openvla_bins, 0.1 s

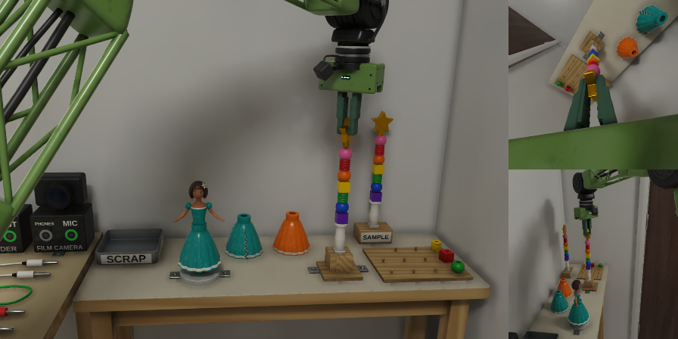R 178 -63 918, -2 96 27, -83 -16 54, 11. Base. Camera 465, 1 -96 -27

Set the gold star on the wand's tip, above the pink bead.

128 128 128 128 127 128 1 128 128 128
